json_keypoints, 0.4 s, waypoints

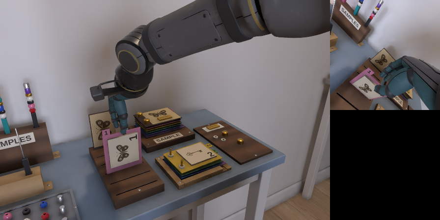R 526 78 140, 3 0 -100, 99 -10 3, 20, tips 13 23 105, 18 55 105, 3 56 105. Base. Camera 48 268 399, 77 -50 -40, -55 -84 -2
{"arm": {"points": [522.1, 78.1, 259.8, 505.9, 80.1, 139.2, 545.9, 76.2, 140.5], "thumb": [12.9, 22.7, 104.5], "index": [17.9, 55.3, 105.1], "middle": [3.4, 55.9, 104.9]}, "base": [0.0, 0.0, 0.000]}

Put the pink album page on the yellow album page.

{"arm": {"points": [522.4, 78.1, 232.7, 506.1, 80.0, 112.2, 546.0, 76.3, 113.4], "thumb": [13.1, 22.7, 104.6], "index": [18.2, 55.4, 105.3], "middle": [3.4, 56.1, 104.7]}, "base": [0.0, 0.1, 0.000]}
